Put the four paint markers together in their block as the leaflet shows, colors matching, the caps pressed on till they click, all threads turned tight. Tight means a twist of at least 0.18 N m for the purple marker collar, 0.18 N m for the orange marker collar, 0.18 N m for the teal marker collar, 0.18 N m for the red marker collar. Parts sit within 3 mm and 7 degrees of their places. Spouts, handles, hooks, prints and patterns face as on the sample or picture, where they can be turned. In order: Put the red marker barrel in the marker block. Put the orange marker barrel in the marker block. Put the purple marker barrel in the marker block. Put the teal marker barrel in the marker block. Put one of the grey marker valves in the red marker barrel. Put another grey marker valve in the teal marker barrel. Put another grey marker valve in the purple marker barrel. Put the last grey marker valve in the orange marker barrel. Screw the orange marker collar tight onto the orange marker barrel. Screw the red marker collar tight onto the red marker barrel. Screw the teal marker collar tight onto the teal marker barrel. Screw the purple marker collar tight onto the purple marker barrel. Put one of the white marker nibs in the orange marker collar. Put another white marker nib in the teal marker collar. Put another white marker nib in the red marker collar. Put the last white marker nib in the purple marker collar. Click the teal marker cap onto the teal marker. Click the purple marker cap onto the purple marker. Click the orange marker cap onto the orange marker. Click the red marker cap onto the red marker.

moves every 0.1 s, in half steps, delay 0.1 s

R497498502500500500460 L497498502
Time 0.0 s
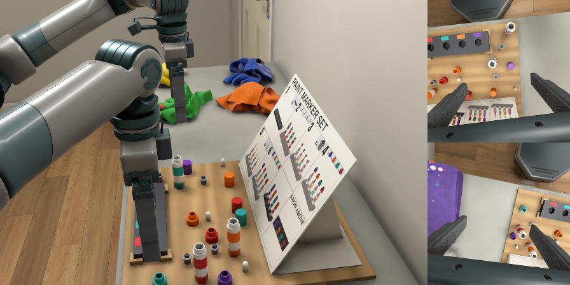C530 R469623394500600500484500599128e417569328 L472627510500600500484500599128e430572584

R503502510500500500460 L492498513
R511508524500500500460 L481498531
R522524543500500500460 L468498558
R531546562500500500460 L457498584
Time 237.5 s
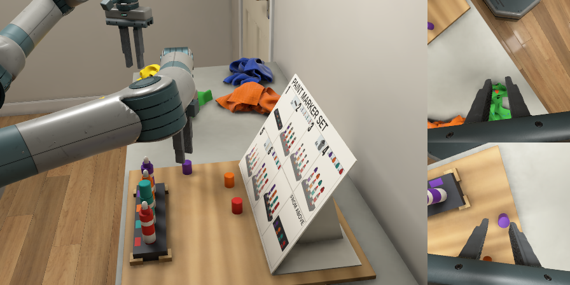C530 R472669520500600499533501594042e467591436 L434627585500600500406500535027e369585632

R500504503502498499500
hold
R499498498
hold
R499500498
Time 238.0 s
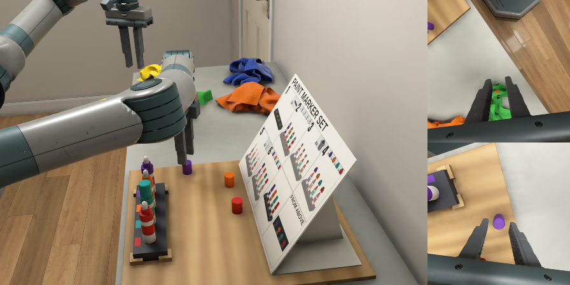C530 R473671522500600500531500595042e467592438 L434627584500600500406500535027e369585632

R499510498
R499522498
R499532498
R499536498e501516504
R498530497e501514504
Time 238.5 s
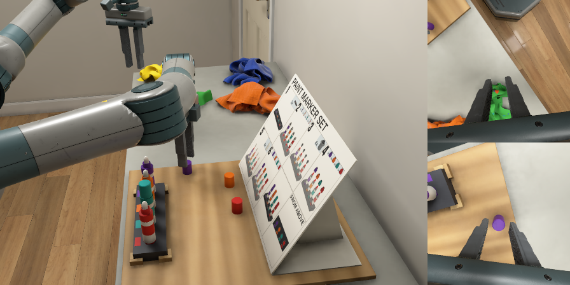C530 R473674522500600500531500595042e468594438 L434627584500600500406500535027e369585632

R498520497
R498510497
hold
hold
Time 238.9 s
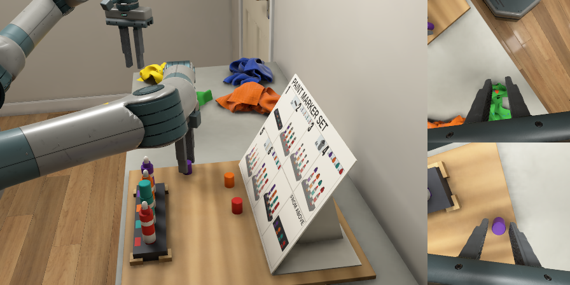C530 R473678522500600500531500595042e468595439 L434627584500600500406500535027e369585632

R499498498500500500460
R499498498500500500460
R499498498500500500465
hold
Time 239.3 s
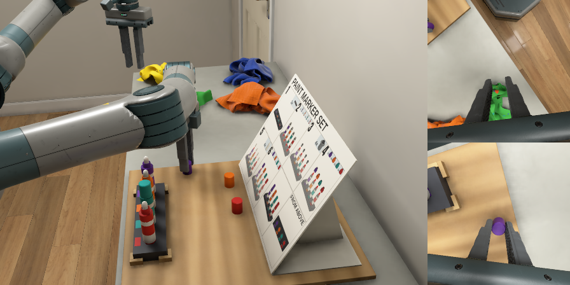C530 R473678522500600500531500595026e468596439 L434627584500600500406500535027e369585632

R499494498
R498478497
R495456494
R487432482
R476414468
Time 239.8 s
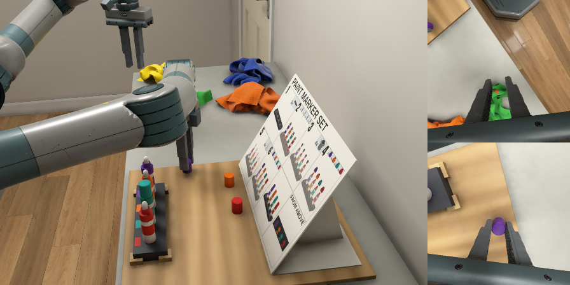C530 R473676522500600500531500595026e468594438 L434627584500600500406500535027e369585632

R465404449
R454402434
R445406421
R440410415
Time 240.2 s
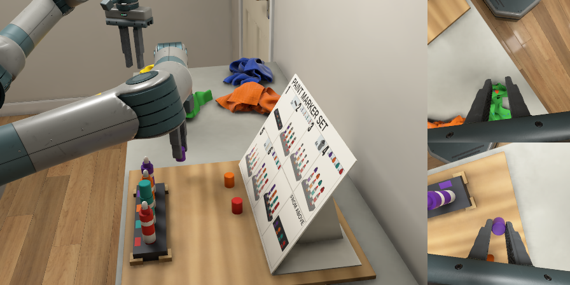C530 R468661515501600500531500595026e467583428 L434627584500600500406500535027e369585632

R435416409
R435420409e487442415
R436432410
R442446418
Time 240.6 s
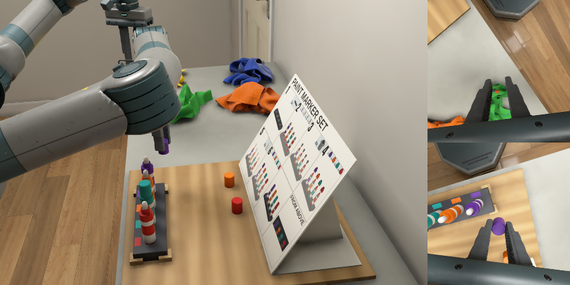C530 R458648501501600500531499595026e465574415 L434627584500600500406500535027e369585632

R457474438
R470498460
R485510479
hold
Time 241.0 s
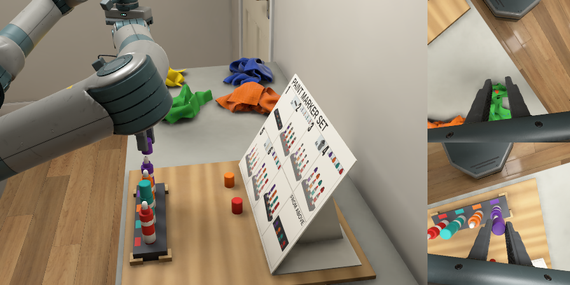C530 R452644492500600500531500595026e464571408 L434627584500600500406500535027e369585632

hold
hold
hold
R500512497
R500524497
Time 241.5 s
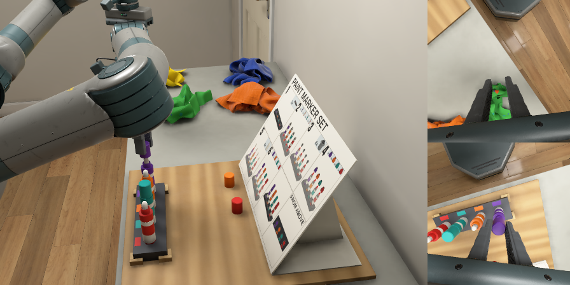C530 R451645492500600500531500595026e465572408 L434627584500600500406500535027e369585632

R499530498
R498528497
R498520497
R498514497
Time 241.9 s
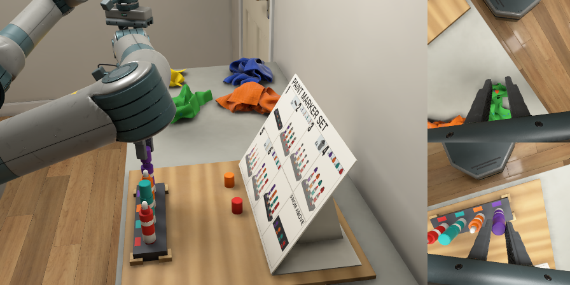C530 R451649492500600500531500595026e466574408 L434627584500600500406500535027e369585632

hold
hold
hold
hold
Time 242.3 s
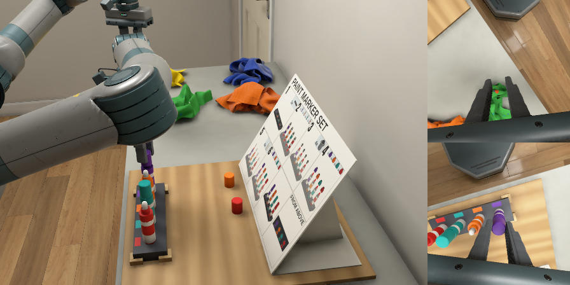C530 R451651491500600500531500595026e466575408 L434627584500600500406500535027e369585632

R499510498
R499520498
R499528498
R499526498
R498526497
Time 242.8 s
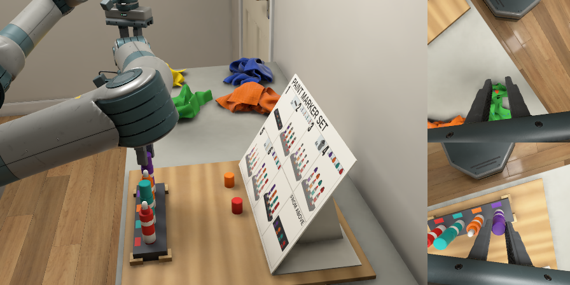C530 R451652492500600500531500595026e466576408 L434627584500600500406500535027e369585632

hold
R499512496e500502500
R499496496
R499486496
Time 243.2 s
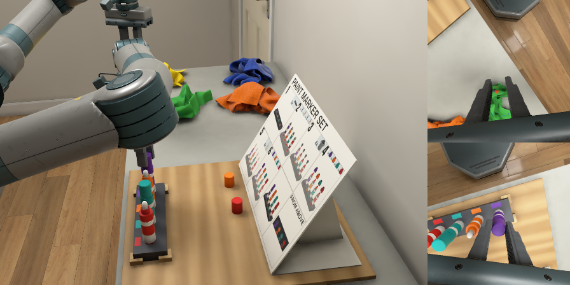C530 R451653492500600500531500595026e466576408 L434628584500600500406500535027e369586632

R498480497
R498478497
hold
hold
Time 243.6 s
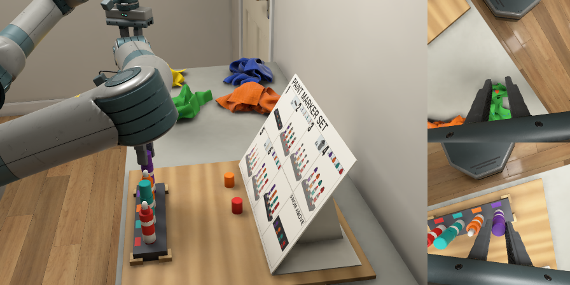C530 R451651492500600500531500595026e466575408 L434627584500600500406500535027e369585632

hold
hold
R498508497
R498518497500500500516
R498520497
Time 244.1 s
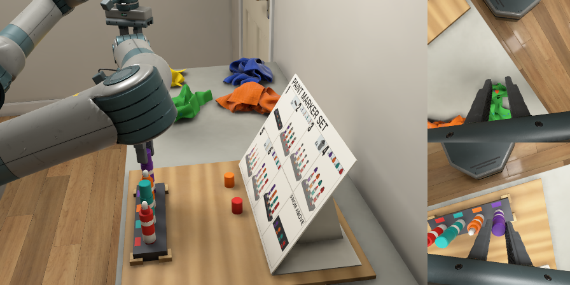C530 R451651492500600500531500595026e466575408 L434627584500600500406500535027e369585632

hold
hold
R499496498
R499478498
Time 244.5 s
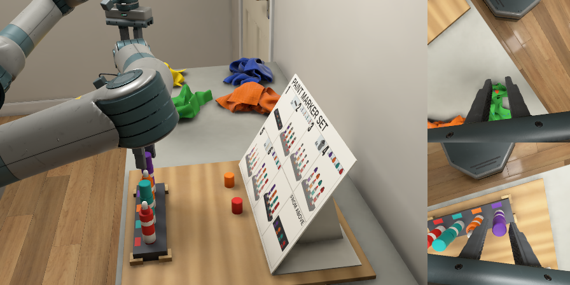C530 R451654491500600500531500595042e466576408 L434627584500600500406500535027e369585632

R502454499
R517432503
R536424508
R570452518e497490512
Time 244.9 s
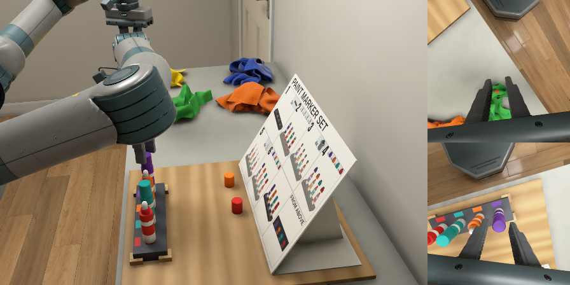C530 R453647492500600500531500595042e465573408 L434627584500600500406500535027e369585632

R595492524e507516520
R613534529e515540531
R617558531e519554536
R616570529
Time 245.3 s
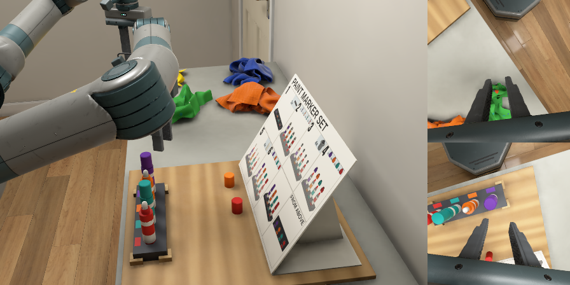C530 R465644495499600500531500595042e466574410 L434627584500600500406500535027e369585632

R616576529
R615580527
R613580529
R603578526
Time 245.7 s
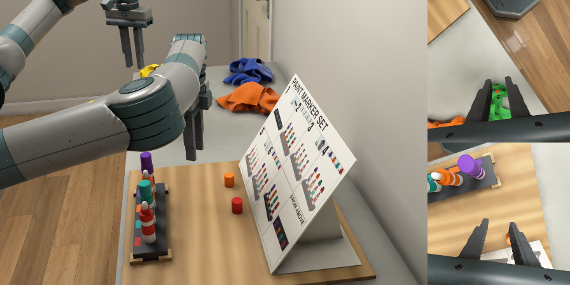C530 R483656500499600500531501595042e469584416 L434627584500600500406500535027e369585632

R589572524
R569560516
R548548512
R528530507
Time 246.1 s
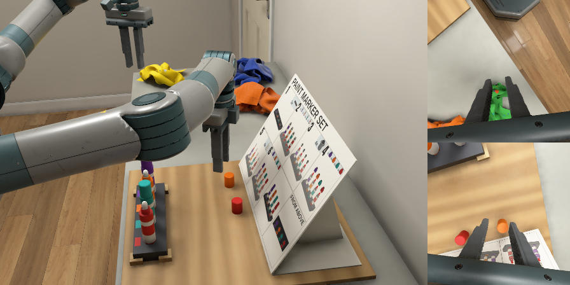C530 R499668504499600500531501595042e470595425 L434628584500600500406500535027e369585632

hold
hold
hold
hold
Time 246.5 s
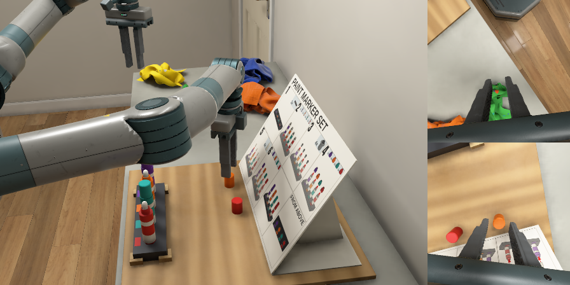C530 R502671505500600500531500595042e470596426 L434627584500600500406500535027e369585632

R498510497
R499522498
R498534497
R499538498
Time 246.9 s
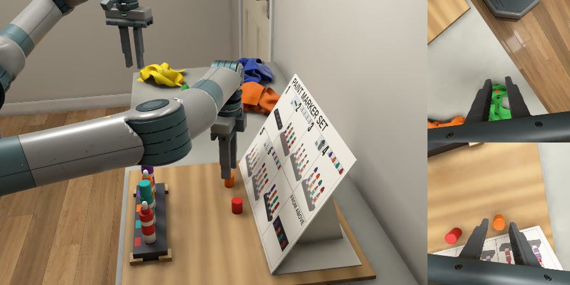C530 R502673505500600500531500595042e470597426 L434627584500600500406500535027e369585632

R499532498
R499522498
hold
hold
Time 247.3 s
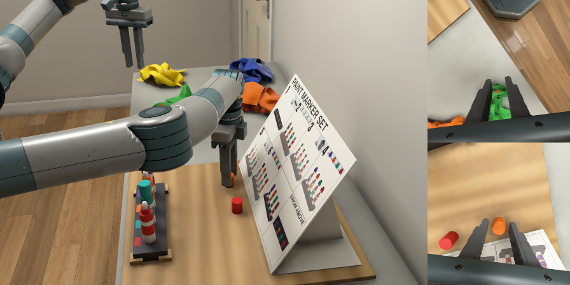C530 R502678505500600500531500595042e471600426 L434627584500600500406500535027e369585632

hold
R498498497500500500460
R498498497500500500460
R498498497500500500474
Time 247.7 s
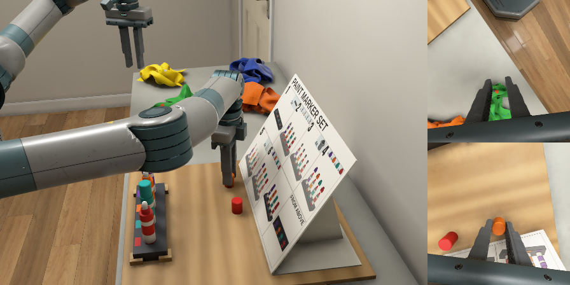C530 R502679505500600500531500595026e471600426 L434627584500600500406500535027e369585632

hold
R495488496
R491470494
R475448486
R454434472e497450462
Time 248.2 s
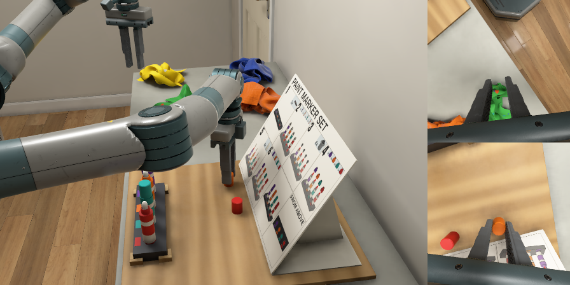C530 R501676505500600500530500595026e471600426 L434628584500600500406500535027e369585632

R429428458
R411424446
R401424439
R397424437
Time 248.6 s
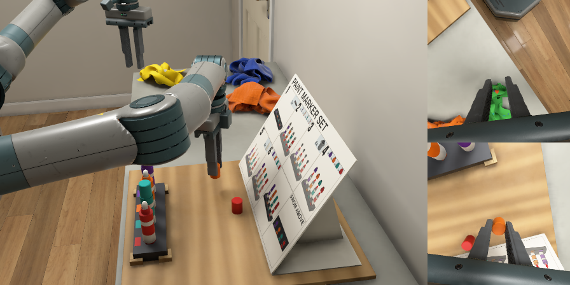C530 R491666499501600500531500595026e470591418 L434627584500600500406500535027e369585632

R394424437
R391426436
R390426435
R389430433e477446438
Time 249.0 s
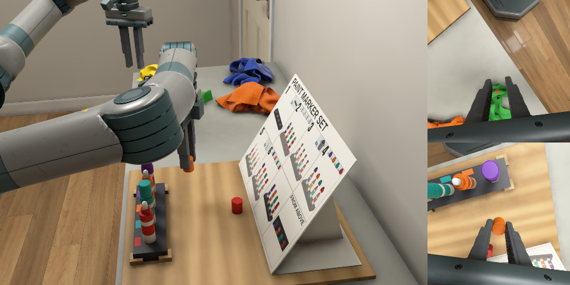C530 R473653488501600500531500595026e467580403 L434627584500600500406500535027e369585632

R393434435e475446442
R401444439
R417464452
R442490465
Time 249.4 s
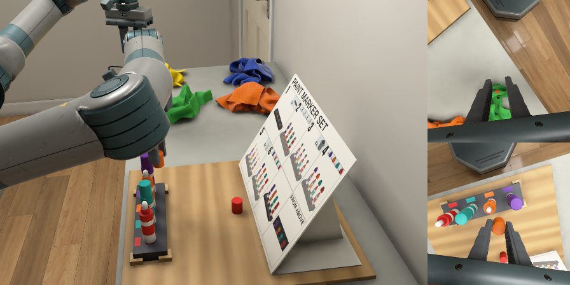C530 R459644480501600500531499595026e464574396 L434627584500600500406500535027e369585632

R465508479
hold
hold
hold
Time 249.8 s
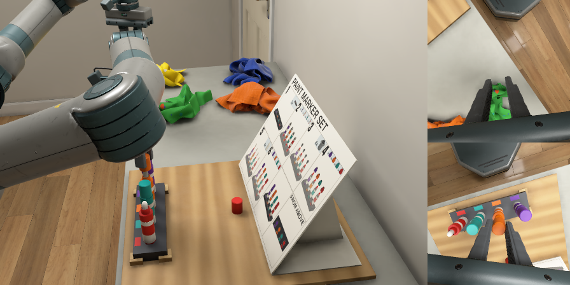C530 R453645477500600500531500595026e463572393 L435628584500600500406500535027e369585632

hold
R498498497
hold
R498506497
R499518498
R499528498
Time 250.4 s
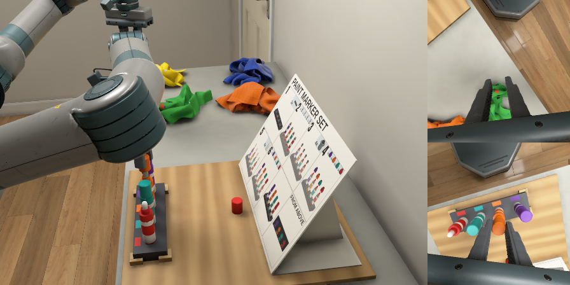C530 R453645477500600500531500595026e463573393 L434627584500600500406500535027e369585632

R499530498
R498524497
R498516497
R498508497
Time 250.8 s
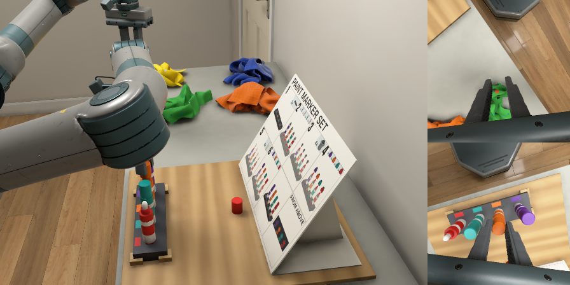C530 R453650477500600500531500595026e464575393 L434627584500600500406500535027e369585632

R499504498
hold
R499500498
hold
hold
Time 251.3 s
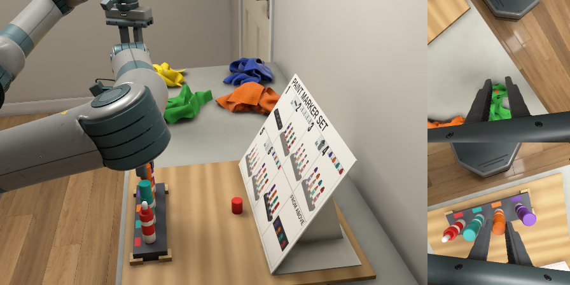C530 R453651477500600500531500595026e464576393 L434627584500600500406500535027e369585632

R498510497
R498520497
R499526498
R499522498
R499522498
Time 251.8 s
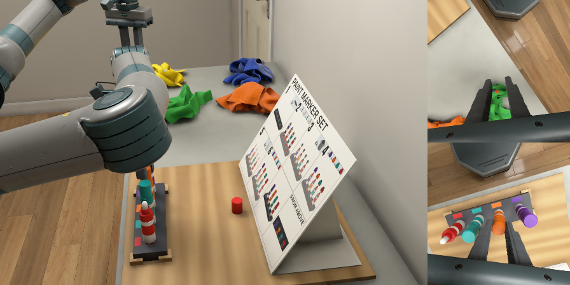C530 R453652477500600500531500595026e465577393 L434627584500600500406500535027e369585632

hold
R499512498e501502502
R498498497
R498490497
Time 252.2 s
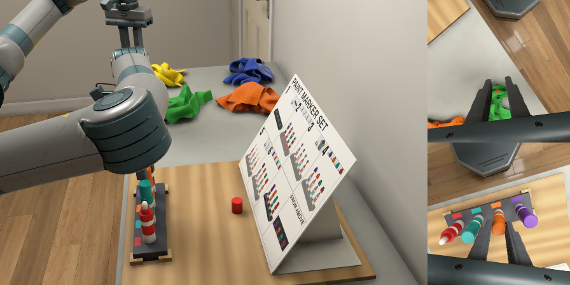C530 R453653477500600500530500595026e465577393 L434628584500600500406500535027e369585632

R498482497
hold
hold
hold
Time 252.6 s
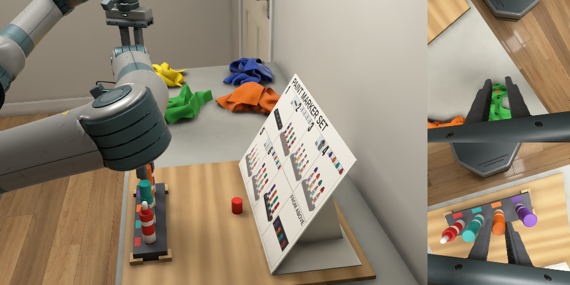C530 R453651477500600500531500595026e464576393 L434627584500600500406500535027e369585632

hold
R499496498
hold
R498498497
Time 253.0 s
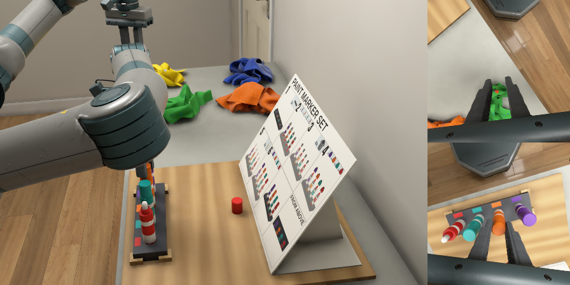C530 R453651477500600500531500595026e464576393 L434627584500600500406500535027e369585632

R498506497
R498514497500500500516
hold
R499508498
hold
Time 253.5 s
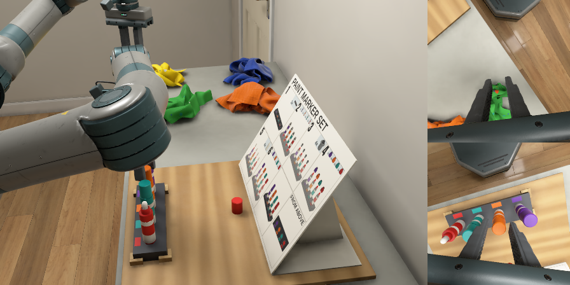C530 R453652477500600500531500595042e465577393 L434627584500600500406500535027e369585632

R499498498
R499480498
R503458498
R524442499
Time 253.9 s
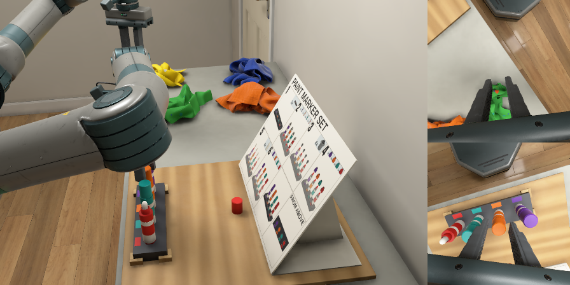C530 R453652477500600500531500595042e464576393 L434627584500600500406500535027e369585632

R550442498
R583468498e499500496
R606500499e507520500
R619532499e514538505
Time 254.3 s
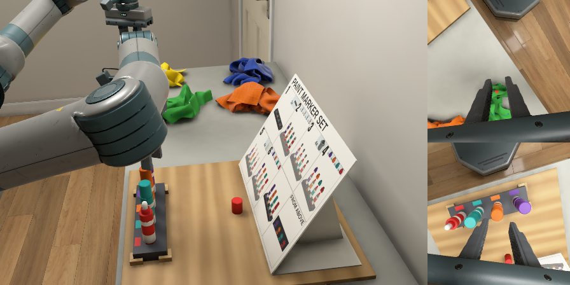C530 R459644477500600500531500595042e464574392 L434627584500600500406500535027e369585632

R622552500e518550511
R620564501e520556517
R616570499e520556520
R614574500
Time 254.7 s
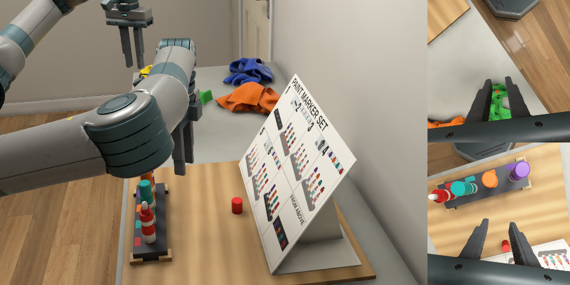C530 R480652477499600500531501595042e467582394 L434627584500600500406500535027e369585632

R612576500
R604574500
R592568500
R569558499
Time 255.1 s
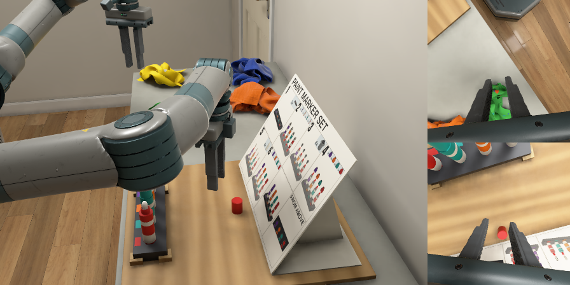C530 R496662478499600500531501595042e469589397 L434627584500600500406500535027e369585632

R546546498
R526530498
hold
hold
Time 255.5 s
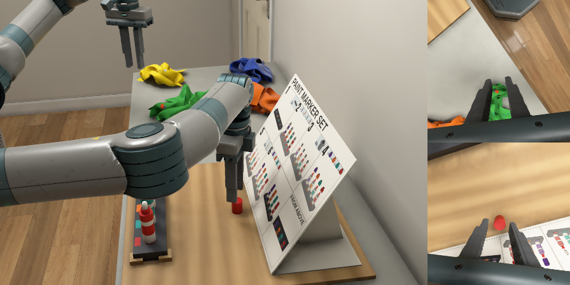C530 R505670478499600500531501595042e470595400 L434627584500600500406500535027e369585632

hold
hold
R497512500
R497524500
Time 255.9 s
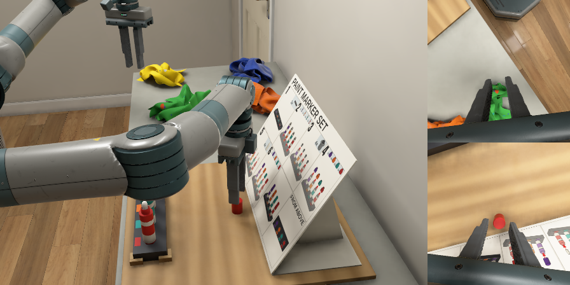C530 R506671478500600500531500595042e470595401 L434627584500600500406500535027e369585632

R497534500
R499536498
R499530498
R499520498
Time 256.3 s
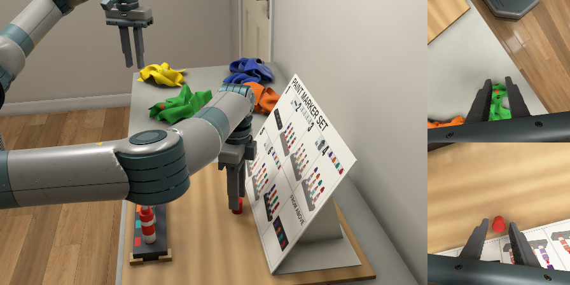C530 R506677478500600500531500595042e471599401 L434627584500600500406500535027e369585632

hold
R498504497
hold
R498500497502500499460
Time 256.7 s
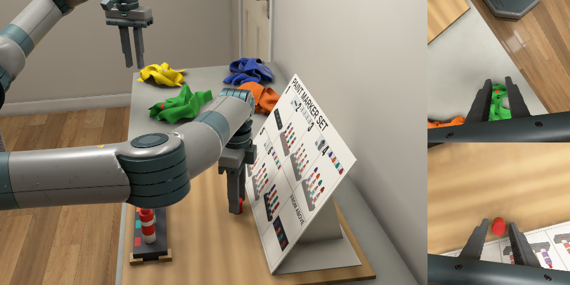C530 R506678478500600500531500595042e471600401 L434627584500600500406500535027e369585632

R499498498502500499460
R499498498500500500462
R499498498500500500500
R495488496
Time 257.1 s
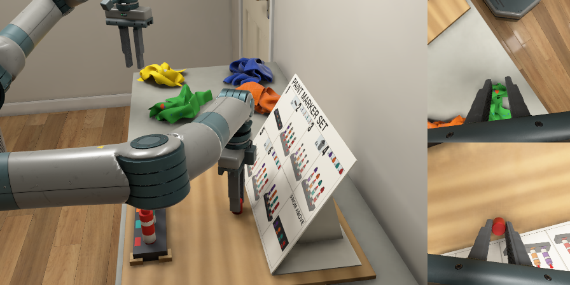C530 R506678478500600500531500595026e471600400 L434627584500600500406500535027e369585632

R490470493
R474448482
R452434468
R428426453e482450439
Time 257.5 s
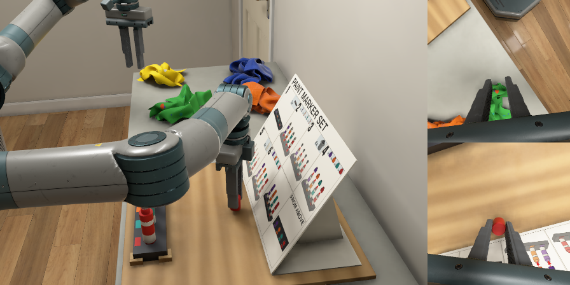C530 R503673476500600500530500595026e470596397 L434628584500600500406500535027e369585632

R411424444e478446429
R399424437e472444421
R393424432
R392426431
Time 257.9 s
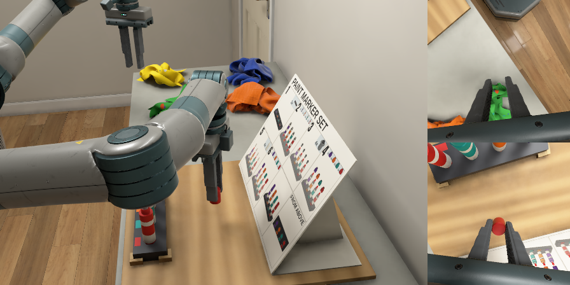C530 R489661467501600500530499595026e466587385 L434627584500600500406500535027e369585632

R391426429
R389428430
R388430429
R392436431e456460430
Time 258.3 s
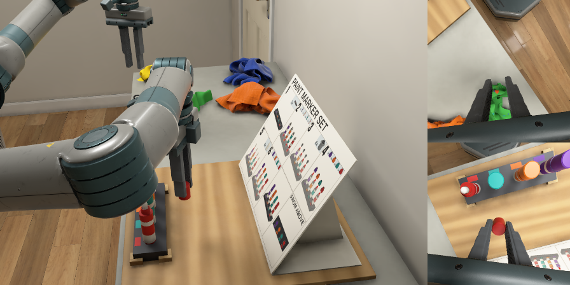C530 R474651458501600500531499595026e461582375 L434627584500600500406500535027e369585632

R400444435e457462438
R416464447
R440490462
R463506477
